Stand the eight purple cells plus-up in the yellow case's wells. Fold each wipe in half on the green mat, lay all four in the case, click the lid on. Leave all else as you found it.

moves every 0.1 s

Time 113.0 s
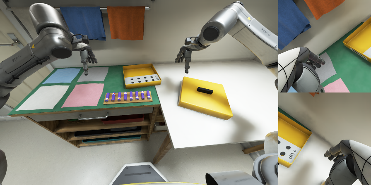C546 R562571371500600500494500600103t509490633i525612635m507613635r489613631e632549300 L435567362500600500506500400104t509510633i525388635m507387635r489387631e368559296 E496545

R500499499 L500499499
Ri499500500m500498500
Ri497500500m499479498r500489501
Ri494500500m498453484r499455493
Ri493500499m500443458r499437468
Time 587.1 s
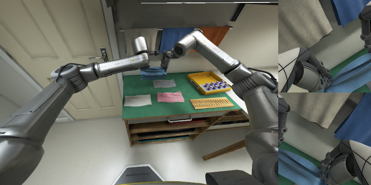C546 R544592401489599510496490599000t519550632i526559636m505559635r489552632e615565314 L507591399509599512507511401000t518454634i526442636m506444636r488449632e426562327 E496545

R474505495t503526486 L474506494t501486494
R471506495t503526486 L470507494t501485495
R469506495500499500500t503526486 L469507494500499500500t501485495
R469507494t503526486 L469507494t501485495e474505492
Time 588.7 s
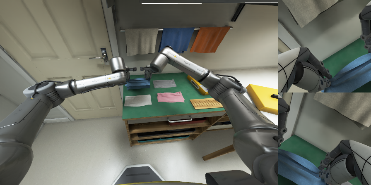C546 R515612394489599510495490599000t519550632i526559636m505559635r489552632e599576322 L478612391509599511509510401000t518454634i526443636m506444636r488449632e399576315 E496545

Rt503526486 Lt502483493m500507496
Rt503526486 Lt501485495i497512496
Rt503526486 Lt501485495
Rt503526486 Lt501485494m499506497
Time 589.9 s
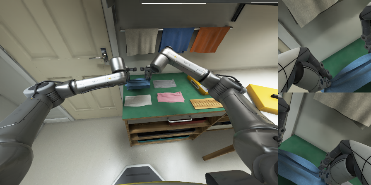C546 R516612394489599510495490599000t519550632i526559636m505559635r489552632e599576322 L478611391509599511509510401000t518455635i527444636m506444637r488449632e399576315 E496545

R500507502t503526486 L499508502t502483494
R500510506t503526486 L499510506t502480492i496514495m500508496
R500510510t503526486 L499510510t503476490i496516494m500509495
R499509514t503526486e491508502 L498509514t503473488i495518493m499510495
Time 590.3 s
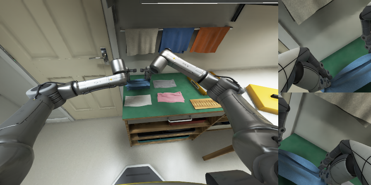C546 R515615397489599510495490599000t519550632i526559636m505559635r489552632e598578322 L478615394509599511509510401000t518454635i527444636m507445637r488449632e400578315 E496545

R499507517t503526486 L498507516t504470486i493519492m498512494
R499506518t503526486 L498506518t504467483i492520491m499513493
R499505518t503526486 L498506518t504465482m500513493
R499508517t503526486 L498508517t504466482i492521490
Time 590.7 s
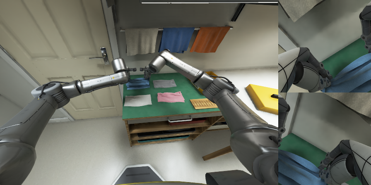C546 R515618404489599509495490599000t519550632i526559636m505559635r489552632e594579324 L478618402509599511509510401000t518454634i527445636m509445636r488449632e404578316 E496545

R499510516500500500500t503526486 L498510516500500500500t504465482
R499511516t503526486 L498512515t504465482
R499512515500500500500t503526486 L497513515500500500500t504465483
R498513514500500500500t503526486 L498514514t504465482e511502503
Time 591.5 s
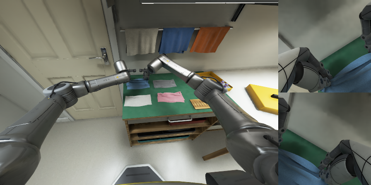C546 R514629416489599507494492600000t519550632i526559636m505559635r489552632e585581326 L477629413509599508508507401000t518454635i527444636m507444637r488449632e411581319 E496545

R499513507499500500500t503525486 L498513506500500500500t504465482
R499511505t503525486 L498511505t504465482
R500508503t503526486 L499509503499500499500t504465482
R500507501t503526486 L499507502t504465482
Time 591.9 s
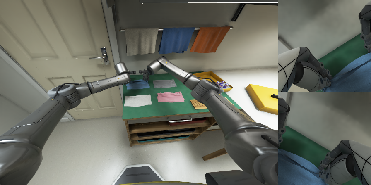C546 R514635418489599506494494600000t519549632i526559636m505559635r489552632e582583326 L477635416510599507508506401000t518454635i527445636m507444637r488449632e414583319 E496545

R500506501500500500500t503526486 L499506501t504465482
R500505501499500500500t503526486 L500505501t504465482
R500505501t503526486e492505500 L500505501499500500500t504468484i493520491
R500503501t503526486e492505500 L499503500t504468484
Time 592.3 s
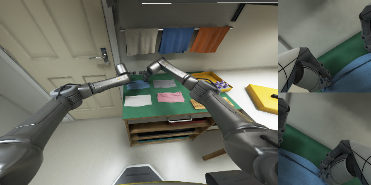C546 R514637419489599505494495600000t519550632i526559636m505559635r489552632e580584327 L477637417510599506508505401000t518454635i527445636m507444637r488449632e416584319 E496545

Rt503526486 L499501499t504468484
R500500499t503526486 Lt505465482i493521490
Rt503526486 Lt505464482
Rt503526486 Lt505464482
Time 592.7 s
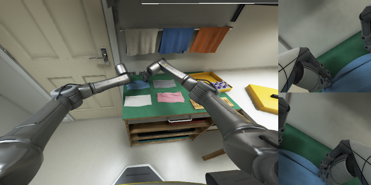C546 R514638420489599505494495600000t519550632i526559636m505559635r489552632e580585327 L477638417510599506508505400000t518455635i526444636m507444637r488449632e416584319 E496545

Rt503526486 Lt504467484i494520491
Rt503526486 Lt504468485i494520491m498513494
Rt503526486 Lt504468485
Rt503526486 Lt505464482i493521490m499514493
Rt503526486 Lt505464482
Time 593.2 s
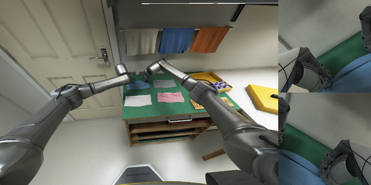C546 R514638420489599505494495600000t519550632i526559636m505559635r489552632e580585327 L477638417510599506508505400000t518455635i527445636m508445637r488449632e416584319 E496545

Rt503526486 Lt505464482
Rt503526486 Lt505464482
Rt503526486 Lt505464482i493521490
Rt503526486 Lt505463482
Rt503525487 Lt505463482
R500498499t502520490i495483492m501493496r500502500 L499499499501500501500t504470486i495517492m496511493r500498500
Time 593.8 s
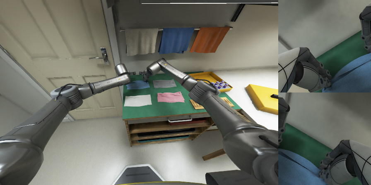C546 R514638420489599505494495600000t519549632i526559636m505559635r489552632e580585327 L476638417510599506508505400000t518455635i526445636m509444637r488449632e416584319 E496545

R500498498501500500500t500507497i497491496m501496498r500505500 L499498498t502483494i497510496m497508496
R500497498502500500500t498492502i499502499m501503500r500511500 L499498497502500500500t500498499i500499500m498500498r500495500
R500497498502500500500i501499499m500501500r500506500 L500498497502500500500i500501499m500502498r500498500
R499497498502500500500t498488502i500502499m500504500r500506500 L500497497502500500500t500502499i499499499m499499498r500496500
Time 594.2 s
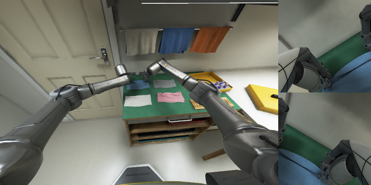C546 R514637419489599507494493600000t518544633i525560635m507560635r489561631e581585326 L476638416510599508509507401000t517455635i526442637m507443636r488445631e415585318 E496545

R499497498502500500500t499494501i500502500m500502500r500501500 L500497497502500500500t500500499i499502498m500501498r500499500
R499497498502500500500t499495500i500505500m500504500r500504500 L500497497502500500500t500503499i499499498m500497498r500496500
R499497498502500500500t500499500i500502500m500502500r500502500 L500497497502500500500m500498500r500498500
R499499498t499496500i500504500m500504500r500505500 L500499498502500500500t499506500i499495499m500495501r500495500
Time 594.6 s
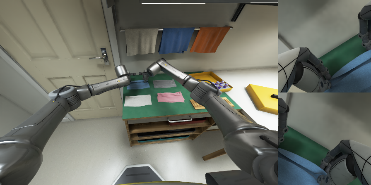C546 R513637419489599509494490599011t516537634i525564635m507564635r489564631e582585326 L476637416510599511509510401000t517458634i525442634m507441634r488441631e413586318 E496545

R500502499501500500500t500499500i500502500m500502500r500502500 L500501499t499503500i500496501m500497501
R499503499502500500500t499496500i500505500m500504500r500505500 L500503500501500500500t499505500i500494501m500494500r500494500
R500503500t500499500i500502500m500501500r500501500 L500503500t500502500i501498501m500497500r500497500
R500501499t499496500i500504500m500504500r500504500 L500502498501500500500t499504500i500496500m500495500r500495500
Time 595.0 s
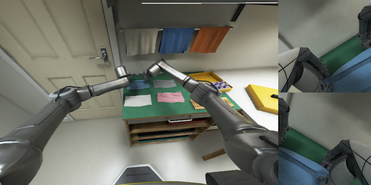C546 R513638419489599511495488599018t516533634i525568635m507568635r489569631e582586325 L476638416509599512509511401011t516463634i525436635m507436635r488436631e414587317 E496545

R501500498t500498500i500501500m500502500r500501500 L501500497t500502500i500498500m500498500r500498500
R501499497t499494500i500504500m500505500r500504500 L501499496t499505500i500495500m500496500r500495500
R501499497t499496500i500501500m500501500r500501500 L501499495t500502500i500498500m500499500r500498500
R501499497t499492500i500504500m500504500r500504500 L501499495t499504500i500496500m500496500r500496500
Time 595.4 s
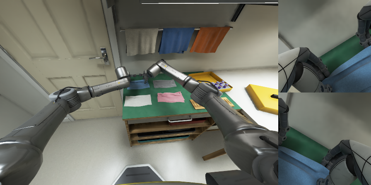C546 R514638419489599511495488599025t515530634i525572635m507572635r489572631e583586325 L477638415509599513509512401019t516467634i525432635m507432635r488431631e413587317 E496545

R501499496t499494500i500502500m500501500r500502500 L502499495t500502500i500499500m500498500r500498500
Rt499491500i500505500m500505500r500505500 L501499496t499506500i500496500m500495500r500495500
R501499497i500502500m500502500r500502500 L501498496t499504500i500498500m500498500r500498500
R500499497t499492500i500505500m500505500r500505500 L501498496t499507500i500495500m500496500r500496500
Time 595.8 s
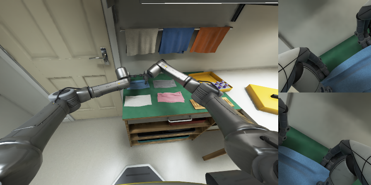C546 R514638418489599511495488599036t514523633i525576635m507576635r489576632e584586325 L477638414510599513509512401027t515471634i525428635m507428635r488427631e413588316 E496545

R500499497t499494501i500503500m500503500r500503500 L502499496t499504500i500498500m500498500r500499500
R501499497t499492500i500505500m500506500r500506500 L501499496t499504500i500495500m500495500r500496500
R501499497t499494500i500502500m500503500r500503500 L501499495t500502500i500498500m500498500r500498500
R501499497t499492500i500505500m500505500r500505500 L501498495t499505500i500495500m500495500r500495500
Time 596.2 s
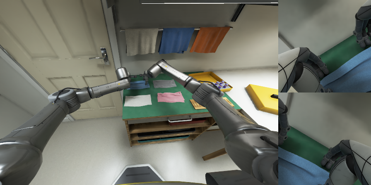C546 R514638417489599511495488599048t513517634i525581635m507581635r489582632e584586325 L478638412509599513509512401036t514475634i525423635m507423635r488423631e412588316 E496545

R501499497i500503500m500502500r500502500 L502498496t499504501i500498500m500498500r500498500
R501499497t499493500i500505500m500505500r500505500 L502499496t499506500i500496500m500496500r500495500e501497502
R501499497t499495500i500503500m500502500r500502500 L502499496t500501500i500499500m500499500r500498500e501498502
R501499497t499493500i500505500m500505500r500505500 L501499496t499504500i500496500m500496500r500495500
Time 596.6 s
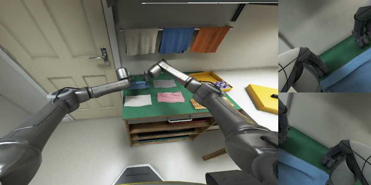C546 R515637417489599511495488599058t512511634i525586635m507586635r488586632e585586324 L479637411509599513509512401044t514480634i525420635m507420635r488419632e411587316 E496545

R501499497t499491500i500507500m500507500r500507500 L501499495t499506500i500493500m500493500r500493500
Rt498488499i500510500m500510500r500510500 Lt498509500i500490500m500490500r500491500
Rt498490499 Lt498513500i500489500m500489500r500490500
R500500498 Lt498515499i500491500m500491500r500491500
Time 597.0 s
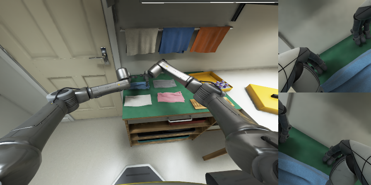C546 R515637416489599511495488599078t510501633i525596635m507596635r488596632e586586324 L479637410510599513509512401062t512488634i525409635m507409635r488409632e411587316 E496545

Rt500497500 Lt498513499i500494500m500494500
Rt500499500 Lt498511499
Rt500501500
Rt500501500
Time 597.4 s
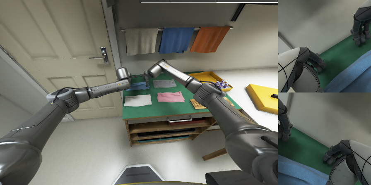C546 R515637416489599511495488599080t510500633i525597635m507596635r488597632e586586324 L479637410510599513509512401078t511498634i525403635m507403635r488403632e411587316 E496545

Rt500502500 L500500499t499504499
Rt500503500 Lt500503500
Rt500503500 Lt500502500
Rt500503501 L500498497t500498500i500504500m500504500r500503500
Rt500503501 L500495495500500500500t501495500
Rt501504501 L500492494t501494500i500506500m500505500r500505500
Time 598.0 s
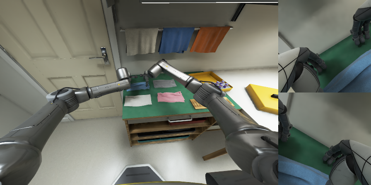C546 R515637416489599511495489599078t511502634i525597635m507596635r488597632e586586324 L479636409509599512509512401073t511496634i525406635m507406635r488405632e411587316 E496545

L500491494499500500500t501494500i500505500m500505500r500505500
Rt501504500 L500493494t501493500i500505500m500505500r500505500
Rt501504500 L501496494498500500500i500505500m500505500r500505500
L501499493t501493500i500505500m500505500r500505500
